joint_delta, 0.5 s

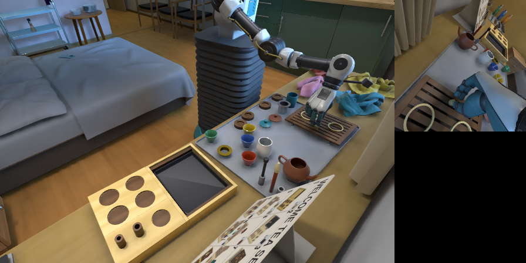R joints 58 2 42 -27 -97 95, 621 -330 69, 2 16 -99, -16 -97 -16, 8, tips 15 35 125, 24 58 126, 6 58 125, -10 40 66, -21 39 60. Torso joints 261. Base. Camera 735 -1187 631, -52 57 -63, 76 65 -4

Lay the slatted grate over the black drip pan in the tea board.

R503499495499502502500t500500500i500499500m500499500r500500499l500500499
